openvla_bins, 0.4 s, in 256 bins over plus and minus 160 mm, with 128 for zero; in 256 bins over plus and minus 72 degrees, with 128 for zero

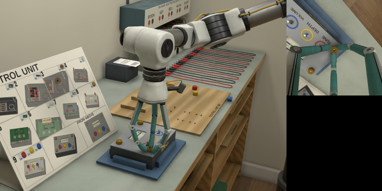R 19 144 1106, -4 93 37, -18 36 -92, 14, tips 0 -13 198, 11 7 199, -12 5 200. Base. Camera 616, 5 -93 -37

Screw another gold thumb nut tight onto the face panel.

128 128 128 132 44 94 28 128 126 128 131 130 128 125 129 128 128 128 128
